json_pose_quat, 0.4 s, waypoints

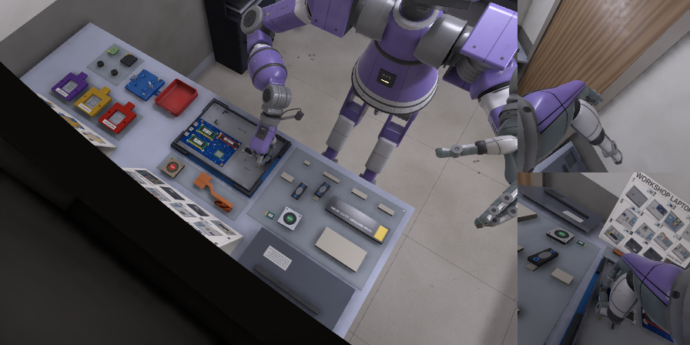R 387 -204 36, 2 11 -99, 100 0 2, 4, tips 18 33 106, 18 58 108, 7 45 63, -10 43 56. L 486 246 576, 79 -56 -24, -56 -82 5, 96, tips 15 12 123, 21 -106 124, 4 -106 125, -13 -107 122. Base. Camera 848 133 1089, -35 -28 -90, -58 81 -3
{"right": {"position": [0.387, -0.204, 0.036], "rotation": [0.031, -0.707, -0.706, -0.045], "gripper": 0.004, "thumb": [0.018, 0.033, 0.106], "index": [0.018, 0.058, 0.108], "middle": [0.007, 0.045, 0.063], "ring": [-0.010, 0.043, 0.056]}, "left": {"position": [0.486, 0.246, 0.576], "rotation": [0.199, 0.757, -0.220, 0.582], "gripper": 0.096, "thumb": [0.015, 0.012, 0.123], "index": [0.021, -0.106, 0.124], "middle": [0.004, -0.106, 0.125], "ring": [-0.013, -0.107, 0.122]}, "base": [0.000, 0.000, 0.000]}

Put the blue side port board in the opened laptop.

{"right": {"position": [0.386, -0.203, 0.026], "rotation": [0.030, -0.707, -0.705, -0.044], "gripper": 0.000, "thumb": [0.018, 0.039, 0.103], "index": [0.020, 0.051, 0.105], "middle": [0.007, 0.044, 0.063]}, "left": {"position": [0.486, 0.247, 0.576], "rotation": [0.199, 0.757, -0.219, 0.582]}}
